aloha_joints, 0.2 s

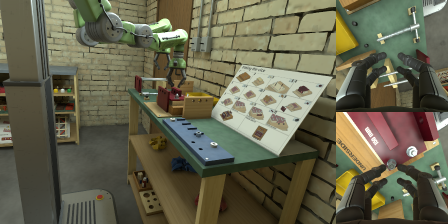R joints -31 31 44 26 136 125 19, 569 92 968, 1 -1 -100, -85 52 -1, 23, tips 19 -20 146, 18 20 146, -18 19 147, -18 -19 147. L joints 14 7 78 27 59 -146 24, 557 316 1039, 0 0 -100, -94 35 0, 24, tips 18 20 146, 18 -20 147, -18 -20 147, -18 19 146. Torso joints 770. Base. Camera 92 -975 1153, 37 88 -29, 93 -36 8
[0.243, 0.122, 1.367, 0.468, 1.024, -2.550, 0.427, 0.19, 0.018, 0.020, 0.146, 0.018, -0.020, 0.147, -0.018, -0.020, 0.147, -0.018, 0.019, 0.146, -0.542, 0.538, 0.762, 0.453, 2.366, 2.173, 0.327, 0.18, 0.019, -0.020, 0.146, 0.018, 0.020, 0.146, -0.018, 0.019, 0.147, -0.018, -0.019, 0.147, 0.770, 0.000, 0.000, 0.000]

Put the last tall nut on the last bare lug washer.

[0.242, 0.119, 1.370, 0.468, 1.025, -2.552, 0.429, 0.19, 0.019, 0.020, 0.146, 0.018, -0.020, 0.147, -0.018, -0.020, 0.147, -0.018, 0.019, 0.146, -0.512, 0.448, 0.865, 0.478, 2.337, 2.234, 0.269, 0.14, 0.019, -0.017, 0.145, 0.018, 0.015, 0.145, -0.018, 0.013, 0.145, -0.018, -0.013, 0.145, 0.770, 0.000, 0.000, 0.000]
